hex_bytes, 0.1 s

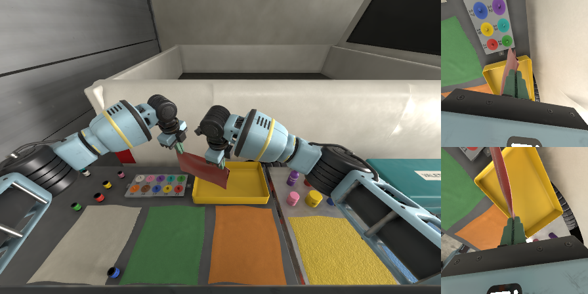R 4 411 384, 8 98 16, 42 -18 89, 2. L -169 409 468, 7 98 17, 42 -18 89, 2. Base. Head 0 40. Camera 635, 0 64 77, 100 0 0

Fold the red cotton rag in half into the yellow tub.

7D187081D7F08137B9FDB7CE83480D7EE8187B0FFF800800800800800
